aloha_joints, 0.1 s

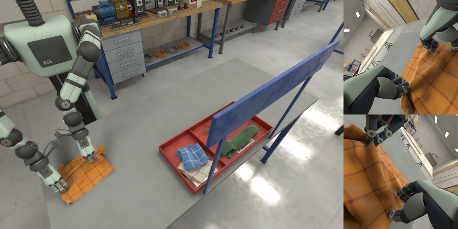R joints 104 14 12 87 -2 16 -30, 577 -200 16, 0 -1 -100, 97 24 0, 38, tips 12 14 105, 18 65 106, 3 64 105, -10 65 102. L joints 97 -13 46 70 45 16 -4, 564 -58 61, -1 0 -100, -100 5 1, 0, tips 13 -34 105, 20 -43 106, 6 -42 105, -11 -38 103. Torso joints 835. Base. Camera 1115 25 770, -58 39 -72, 57 82 -1
[1.699, -0.223, 0.811, 1.223, 0.792, 0.272, -0.077, 0.00, 0.013, -0.034, 0.105, 0.020, -0.043, 0.106, 0.006, -0.042, 0.105, -0.011, -0.038, 0.103, 1.810, 0.251, 0.205, 1.512, -0.036, 0.285, -0.519, 0.47, 0.012, 0.014, 0.105, 0.018, 0.065, 0.106, 0.003, 0.064, 0.105, -0.010, 0.065, 0.102, 0.835, 0.000, 0.000, 0.000]

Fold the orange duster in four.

[1.699, -0.223, 0.810, 1.222, 0.792, 0.271, -0.077, 0.00, 0.017, -0.063, 0.090, 0.016, -0.026, 0.098, 0.004, -0.033, 0.100, -0.011, -0.039, 0.103, 1.807, 0.250, 0.205, 1.508, -0.036, 0.284, -0.519, 0.47, 0.012, 0.014, 0.105, 0.018, 0.065, 0.106, 0.003, 0.064, 0.105, -0.010, 0.065, 0.102, 0.835, 0.000, 0.000, 0.000]
